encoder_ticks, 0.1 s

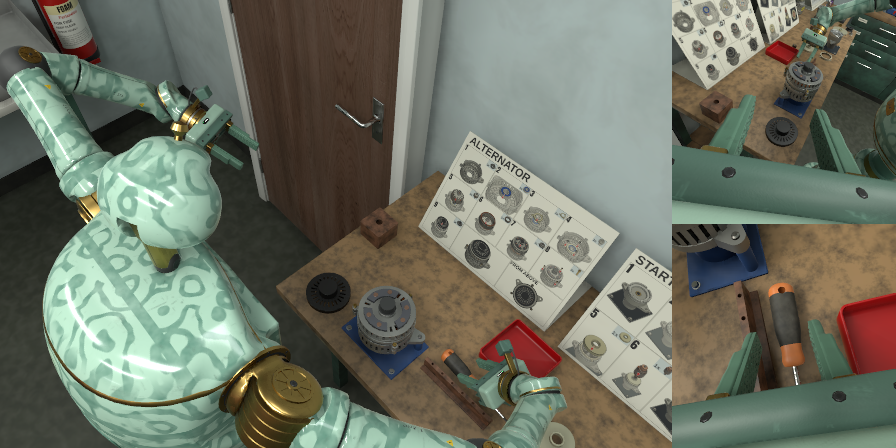R joints 60 51 -92 62 -60 66 -124, 465 -301 62, 4 70 -72, 100 -6 -1, 46. L joints 10 116 -39 122 2 54 -138, 341 308 361, 35 -87 -36, -93 -37 0, 54. Torso joints 462. Base. Camera -71 -521 1283, 38 47 -80, 76 -65 -3
2729,2632,1001,2748,1368,2799,643,46,2157,3365,1602,3433,2066,2661,474,54,462,0,0,2048

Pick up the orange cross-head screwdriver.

2714,2610,1004,2728,1371,2787,639,46,2157,3364,1603,3433,2066,2661,475,54,462,0,0,2048
